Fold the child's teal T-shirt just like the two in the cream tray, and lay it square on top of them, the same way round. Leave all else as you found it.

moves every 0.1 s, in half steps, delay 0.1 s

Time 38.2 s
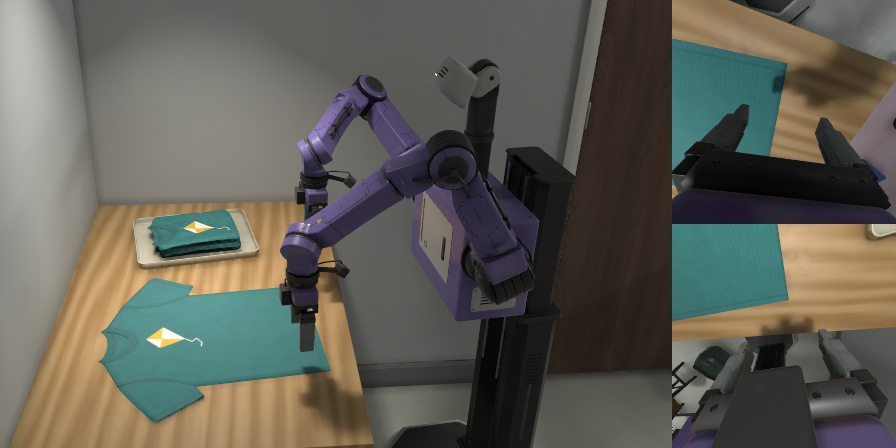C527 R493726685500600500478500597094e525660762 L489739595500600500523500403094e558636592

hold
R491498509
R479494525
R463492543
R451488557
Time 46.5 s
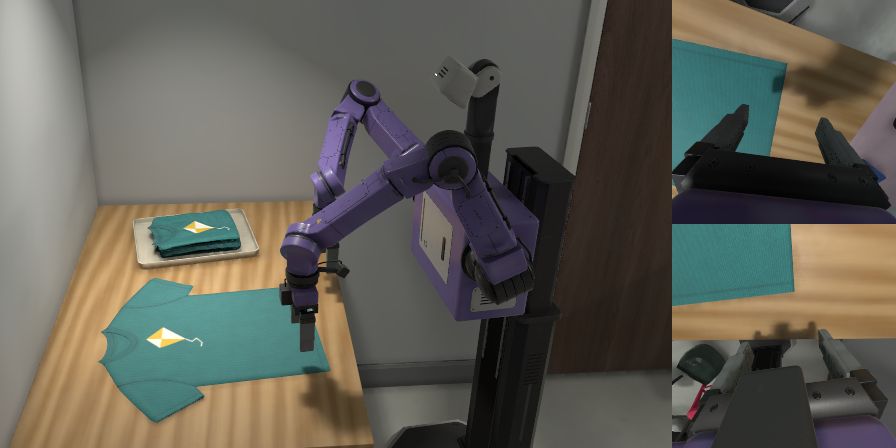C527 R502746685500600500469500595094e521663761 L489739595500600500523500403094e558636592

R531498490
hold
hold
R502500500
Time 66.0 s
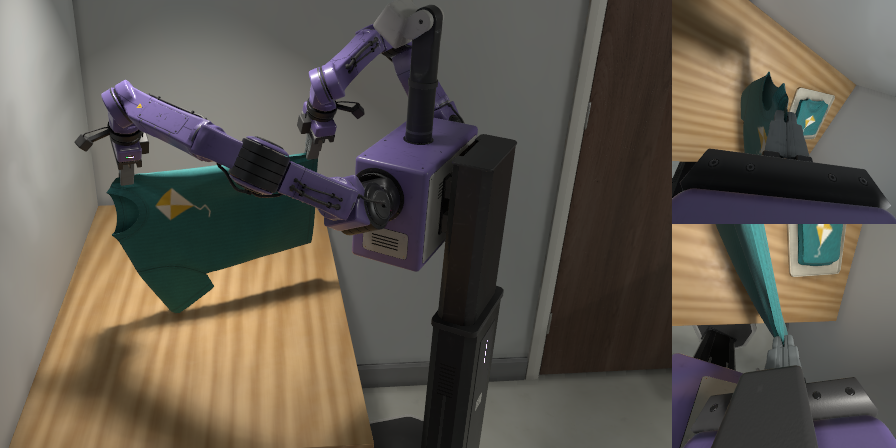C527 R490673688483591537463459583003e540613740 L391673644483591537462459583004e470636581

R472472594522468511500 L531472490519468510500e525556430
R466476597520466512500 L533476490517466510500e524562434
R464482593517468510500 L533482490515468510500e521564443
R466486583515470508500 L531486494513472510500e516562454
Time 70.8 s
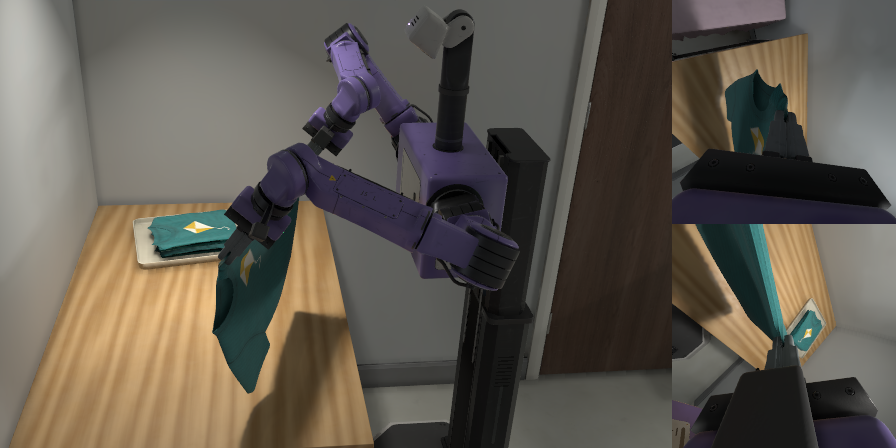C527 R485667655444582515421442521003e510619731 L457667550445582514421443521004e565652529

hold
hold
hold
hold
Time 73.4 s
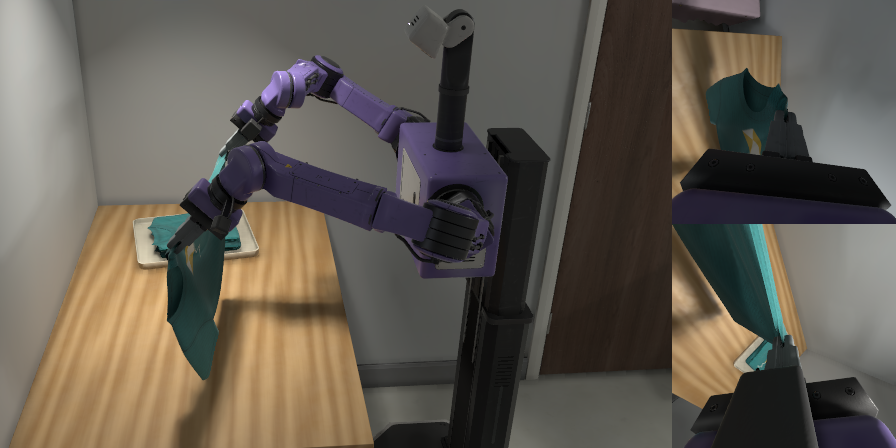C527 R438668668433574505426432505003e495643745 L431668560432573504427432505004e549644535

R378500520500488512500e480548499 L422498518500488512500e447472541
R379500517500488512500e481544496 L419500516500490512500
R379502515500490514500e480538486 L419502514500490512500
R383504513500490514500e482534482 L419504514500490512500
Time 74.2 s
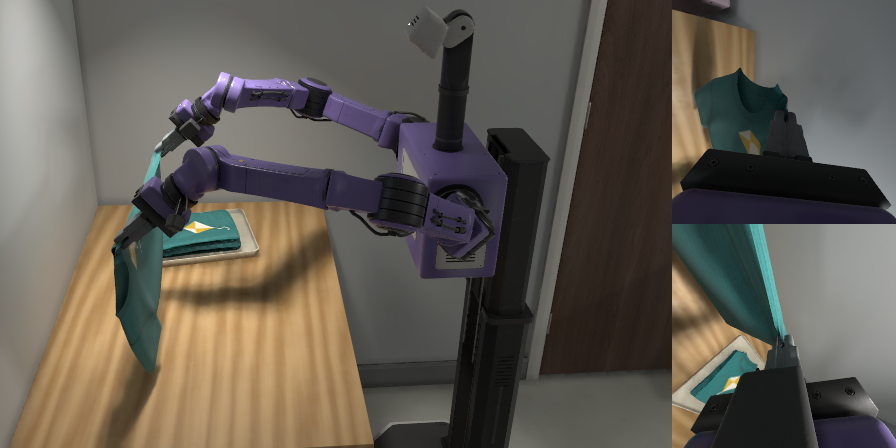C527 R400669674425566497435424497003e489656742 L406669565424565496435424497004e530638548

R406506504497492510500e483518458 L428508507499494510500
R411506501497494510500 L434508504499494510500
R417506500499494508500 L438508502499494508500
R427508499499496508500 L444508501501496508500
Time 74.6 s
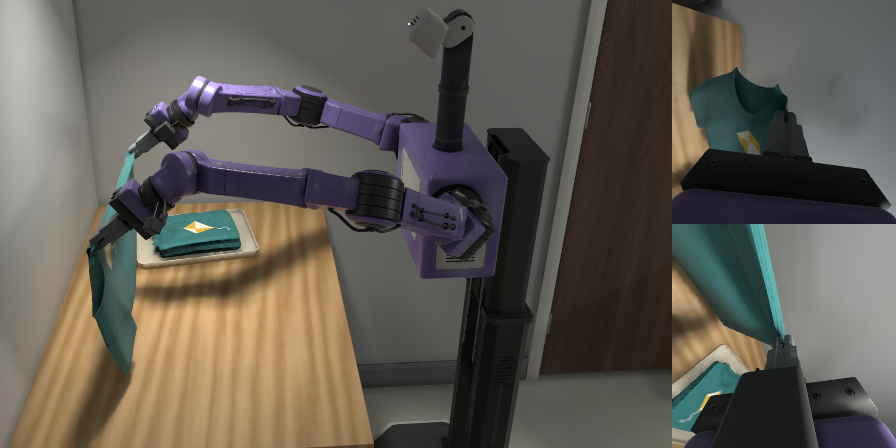C527 R385671675422562494438421495003e486659736 L394670566421561493439421495004e521640556

R435506498499496508500 L448506503501496506500
R443504499 L454506502499496506500
R451502498499496506500 L460504503499496506500
R461500497 L468504500
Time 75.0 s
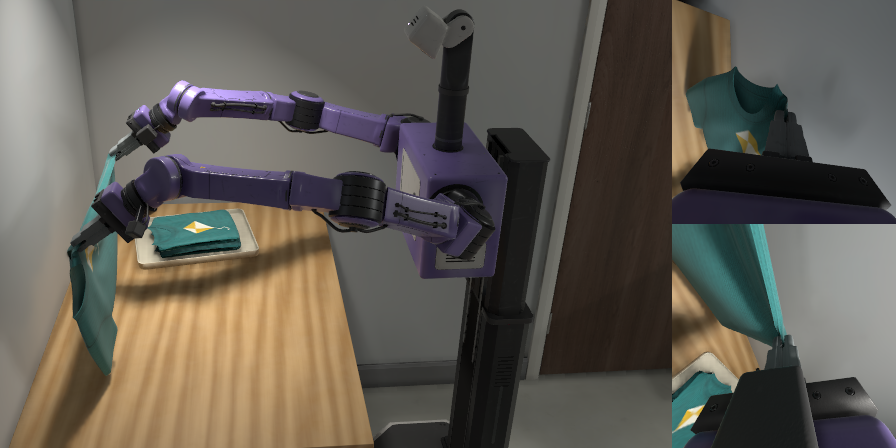C527 R374672675420559492441419494003e485660728 L386672567420559492441419494004e514643562

R471500498499498504500 L476502499
R481498496
L494500501500500502500
R498498500
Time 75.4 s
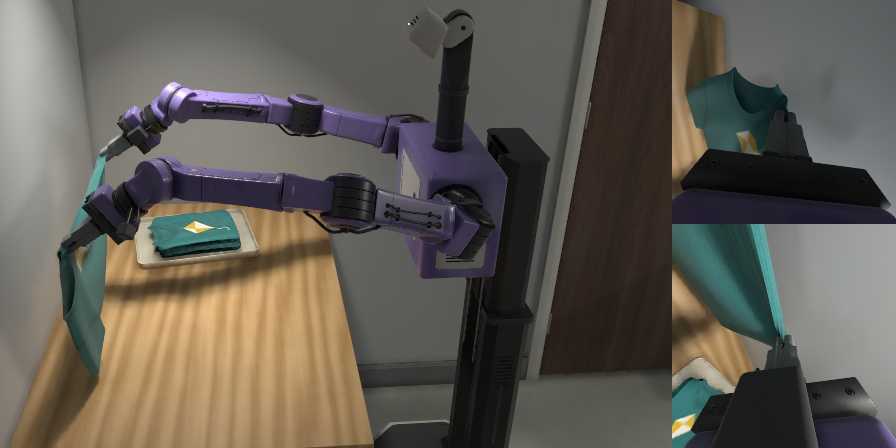C527 R370673675419558491443418493003e484660722 L382673567419558491442419494004e510646566

hold
hold
hold
hold
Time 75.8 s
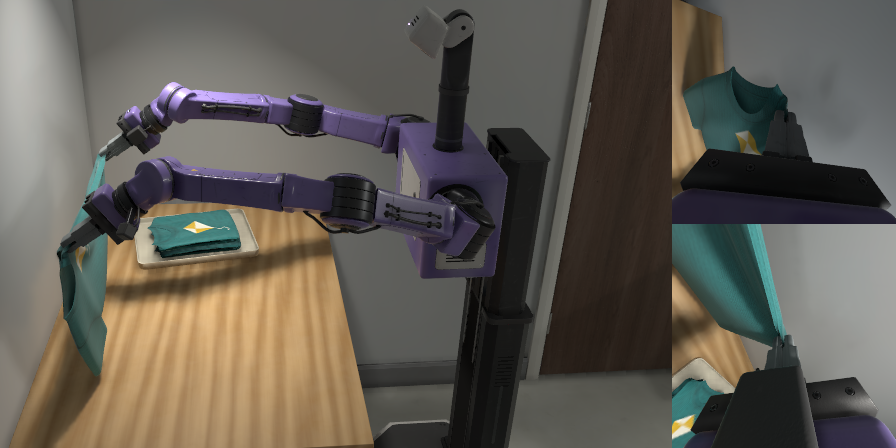C527 R369672675419557491443418493003e484660721 L382672567419557491443418494004e510646566

R504504499 L504504499
R508508501500500498500 L510508499500500498500
R518518502e497514527 L520518501499500496500
R529526504501500496500 L529526502
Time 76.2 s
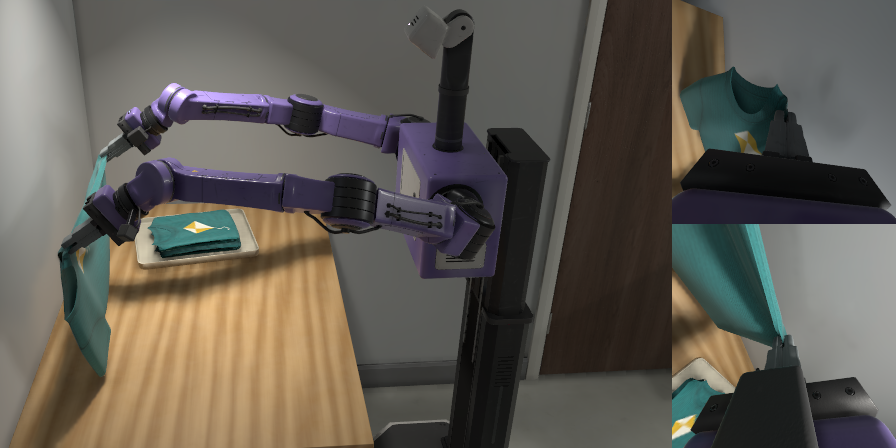C527 R370673675419558491443418494003e484660722 L382673567419558491443418493004e510646566

R539536505501500496500 L539538505501500496500
R547542506501500496500 L547544504501500496500
R555552507501500494500 L555552507501500494500e537484461
R561558506 L561556506501500492500
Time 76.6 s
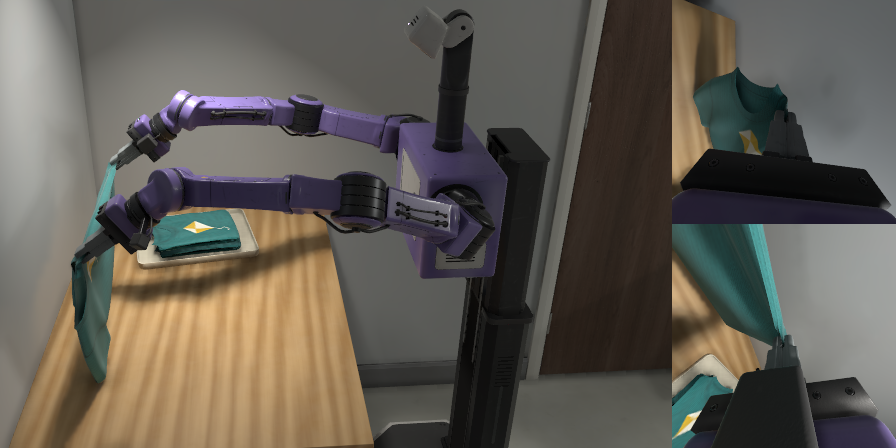C527 R376679675420559491441420493003e484663730 L388679567420560491441420493004e514643561

R566564508501500492500 L566562508501500492500
R567566507501500492500e514526561 L567566507501500492500
R570568509501500492500 L571568507501500492500
R572570509501500492500 L574570509501500492500
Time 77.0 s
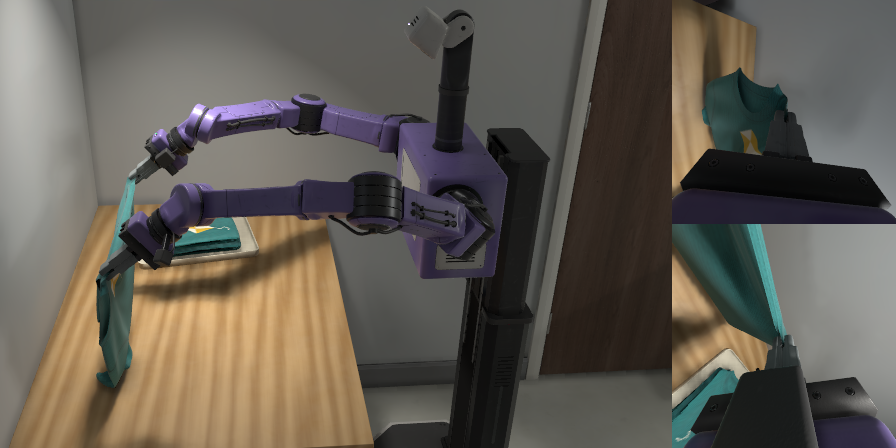C527 R386689676422562492438422493003e486666740 L399689569423563491438422493004e521641555

R574572509501500492500 L574570509501500492500e536494469
R576572508501500492500 L574572509501500492500e534500469
R574572509501500492500 L574572509501500492500e532504470
R574572509501500492500 L573572507501500492500e530506470
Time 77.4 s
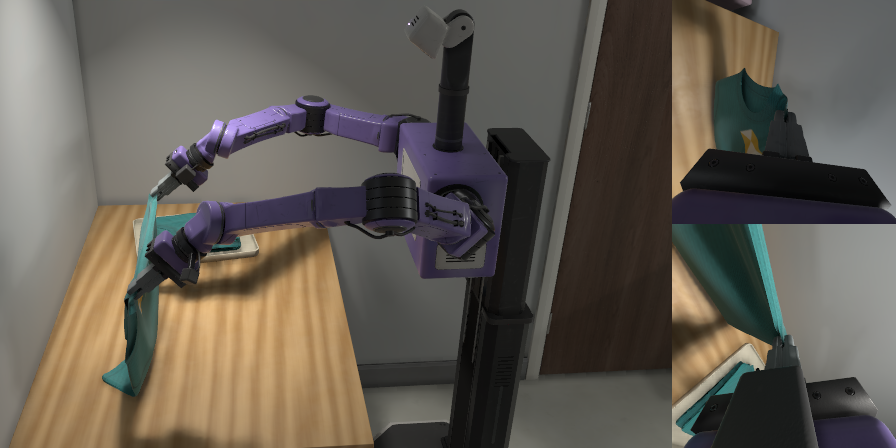C527 R398700678425565492435424493003e489670749 L410700570425566491434425493004e527639550

R574572509501500490500 L574572509501500492500
R574572509501500492500e516524534 L574572509503500492500
R574572509501500492500e516524534 L574572509501500492500
R574574509501500492500e518526532 L574572509501498492500e518512482
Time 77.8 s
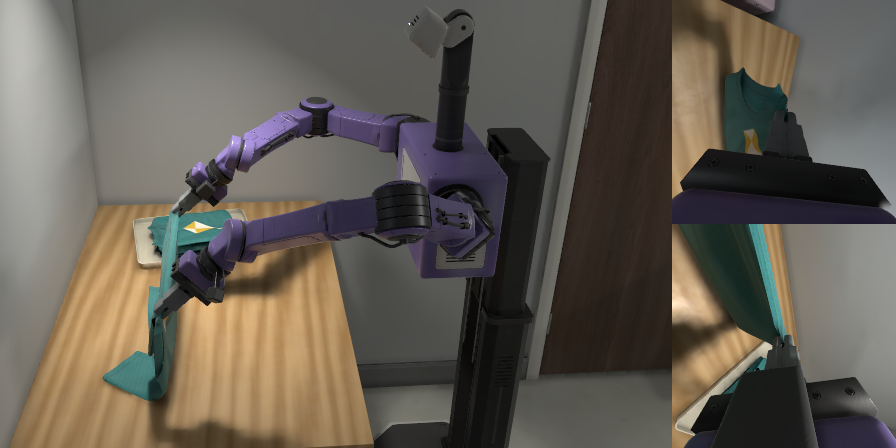C527 R410712679428569492432427492003e492673755 L422712571428569492431428492004e532640546

R574570509501500492500e518522528 L574572509501500492500e523522473
R574572509501500492500e517522526 L574570509501500492500e522526471
R574572509501500492500e517522524 L576572508501500492500
R573572507501498492500e517522522 L576572508501500492500
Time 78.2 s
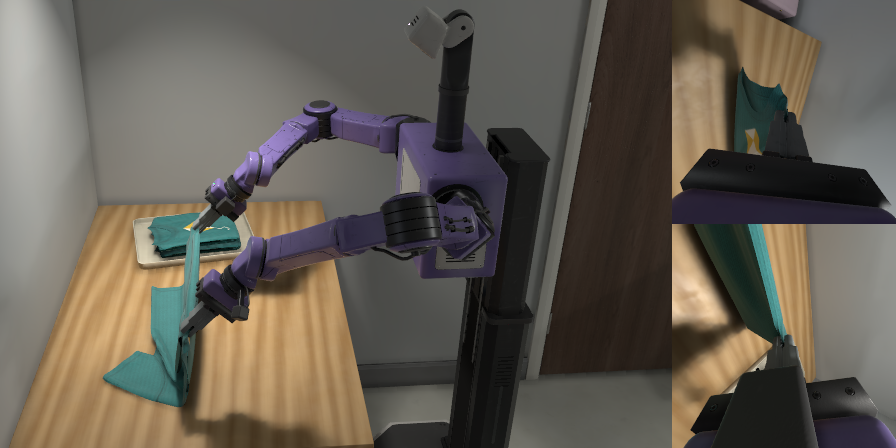C527 R421723681431572492429430492003e495677760 L434723573431572492428431492004e535643541

R574570509501500492500e517524520 L573572507501500492500
R572570509501500492500 L571570507501500492500
R570566509501500492500 L567566507
R567564507501500492500 L567564507501500494500
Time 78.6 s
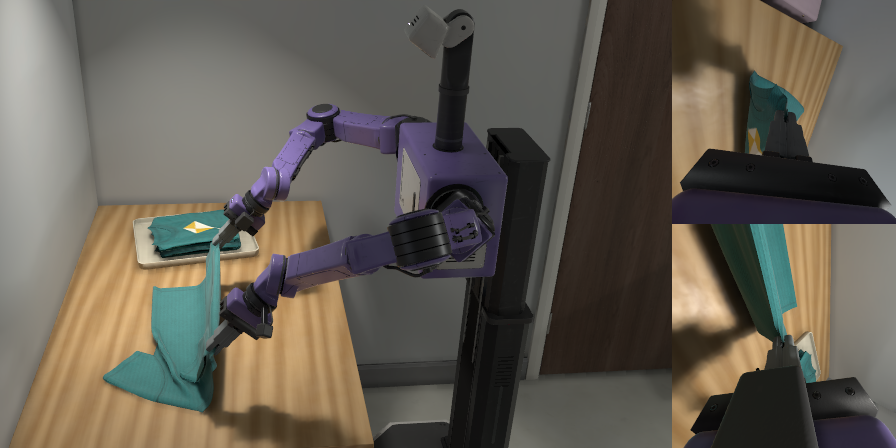C527 R433735682434574492426433492003e498681764 L445735574434575492425434492004e539649537

R566560508501500492500 L566560508501500494500
R567558507 L567558507501500492500
R567556507501500494500e514522512 L567554507
R566552508501500494500e513524510 L568552509501500494500
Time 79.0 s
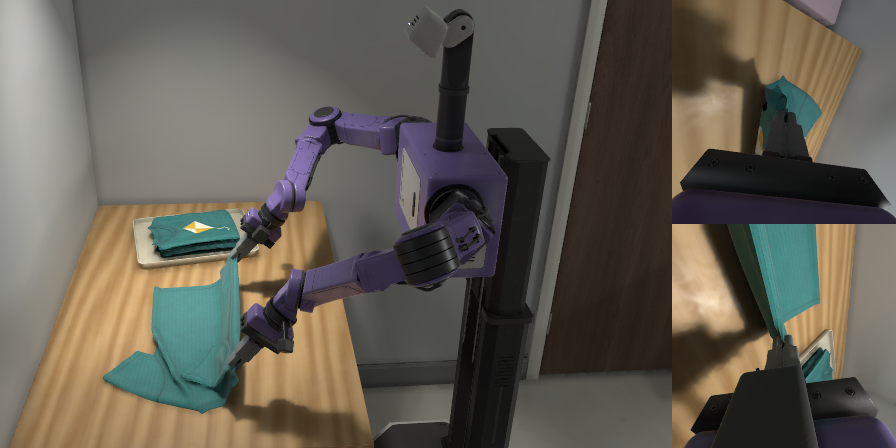C527 R444744683437577493424436492003e500684766 L456744575437577493423436492004e542654533

R562548508501500494500e513524510 L564548508501500494500
R557544507501500494500 L557544507
R551538506 L551540506501500494500
R547534504501500496500 L545534504
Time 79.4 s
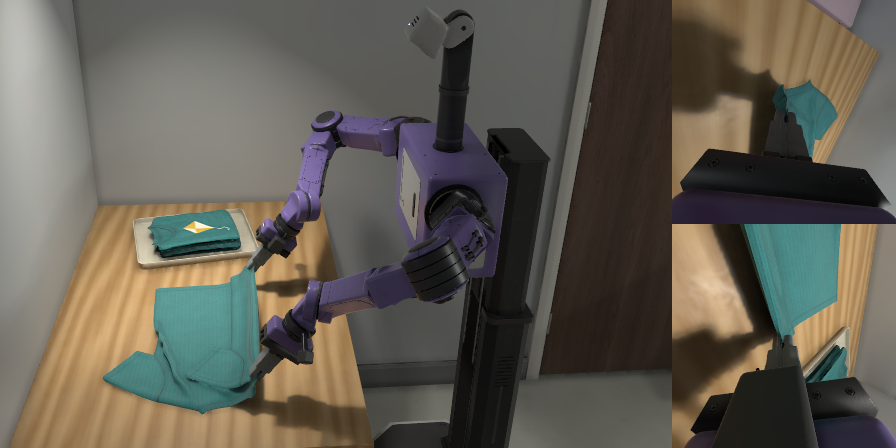C527 R454752684439579493422439491003e502687768 L466752576439579493421439491004e546659531

R541530505 L541530505
R535526504501500496500 L537526503499498496500
R525518503 L525518503
R514510502500500498500
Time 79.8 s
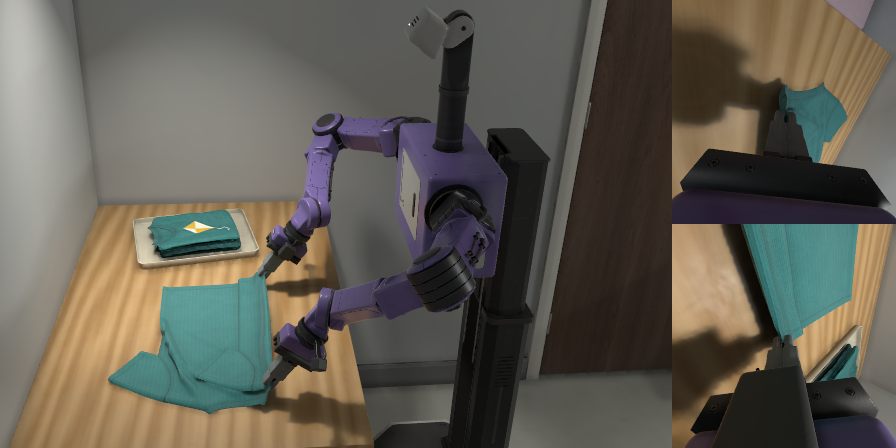C527 R460757685440580494421440491003e503689768 L473757577441580493420440491004e548663529

L504504501500500500500
hold
hold
hold
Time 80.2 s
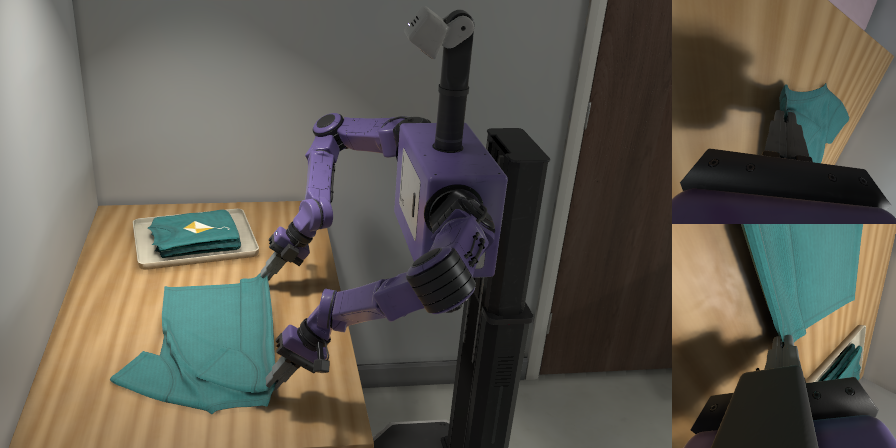C527 R461758685441580493420440491003e503690769 L473758577441580493420440491004e548663529

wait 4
R506504501 L508504501
R514508502 L514508502500500498500
R523512503500500498500 L525512503
R529514502 L529512502
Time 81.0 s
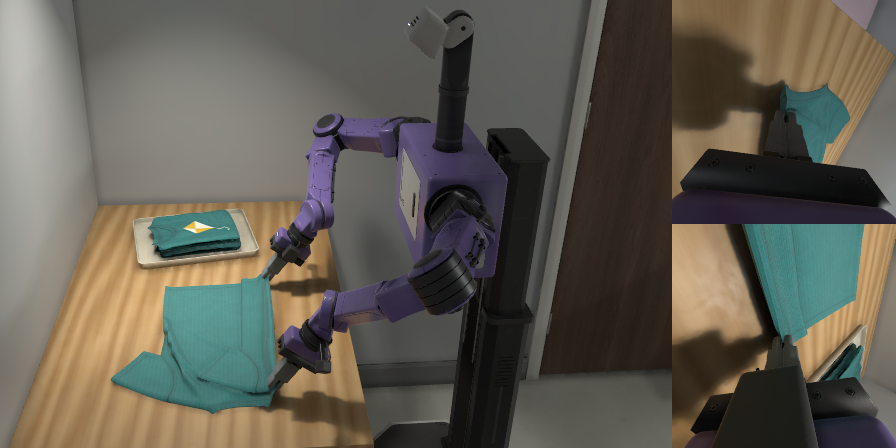C527 R462759685441580493420440491003e504690769 L475759577441581493420441491004e549664529

R531514504 L531514502502500498500
R533514504502500498500 L531514502
R531512504e509512505 L531512504
R529512502501500496500 L529512504500500498500
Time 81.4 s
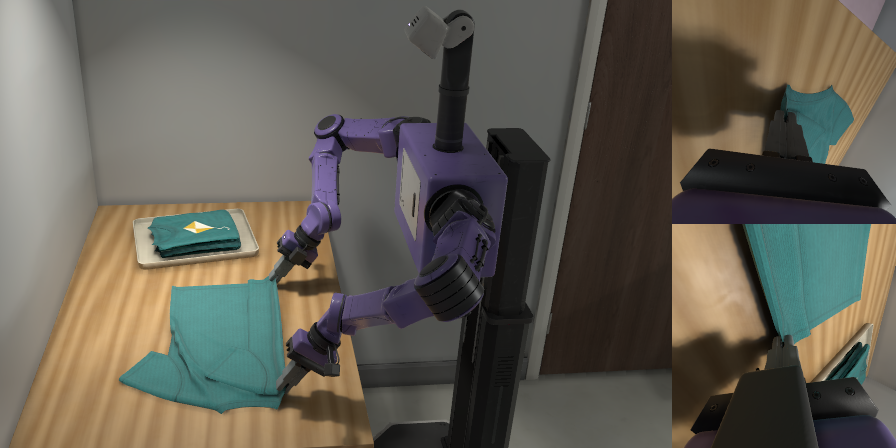C527 R467761686442581494420441491003e504691769 L479761578442581494419441491004e552666528

R527510503 L527510503499500496500
R522508501 L523508503
R516506502 L516506502
R512504502 L512504500
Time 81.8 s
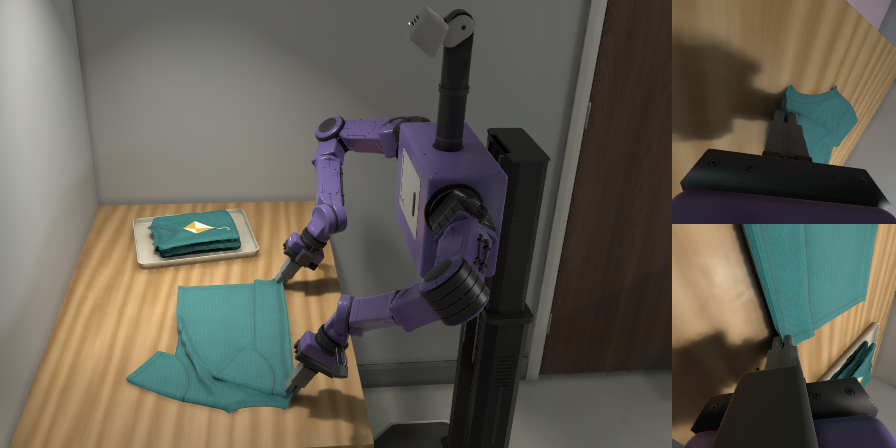C527 R471762686443582494419442491003e505692770 L484762578443582494419443491004e554667527

R508504501 L508504499
L504502499
hold
hold
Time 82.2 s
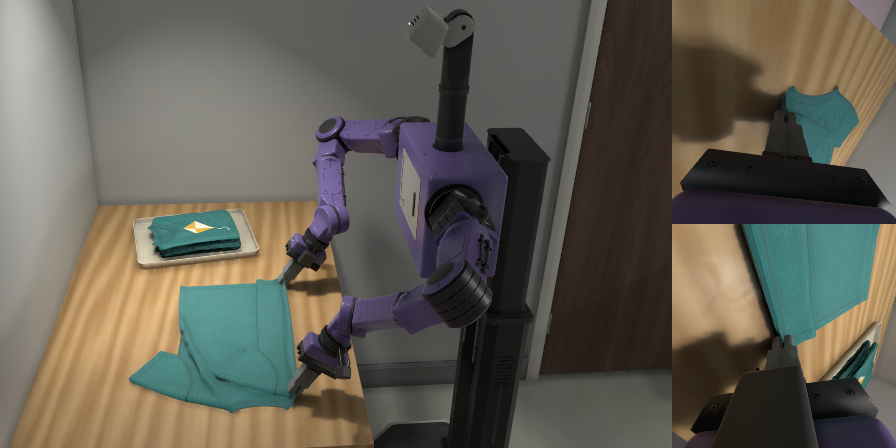C527 R472763686443582494419442491003e506693770 L485763578443582494418443491004e555668527

R500500500500500500515 L500500500500500500515
hold
R500498500 L500498500
hold
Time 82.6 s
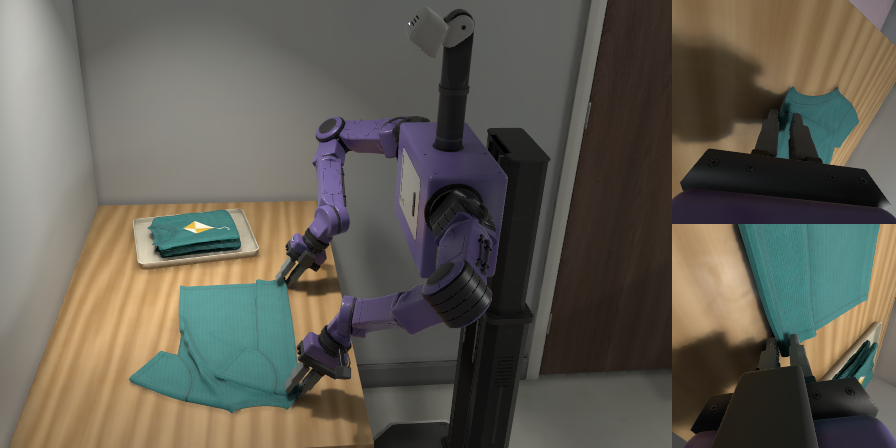C527 R472763686443582494419442491018e506693770 L485763578443582494418443491019e555668527

hold
hold
R502498500 L502498500
R504496501500500498500 L504496501500500498500e512506496
R508490501499500496500 L508490501499500496500e516506498
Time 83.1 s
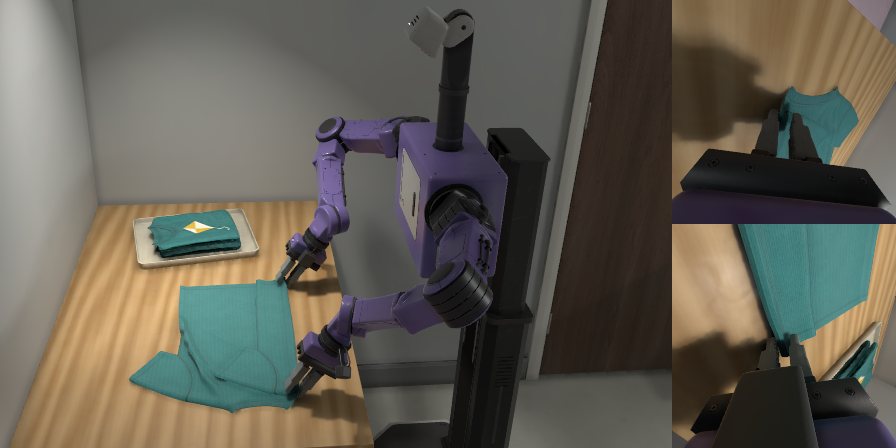C527 R472763686443582494419442491018e506693770 L485763578443582494418443491019e555668527

R514482502501500490500 L514482502501500492500
R521472503502500486500 L520472501502500486500
R523462503503500477500 L523462503503500477500
R523452503504500469500 L523452503504500469500
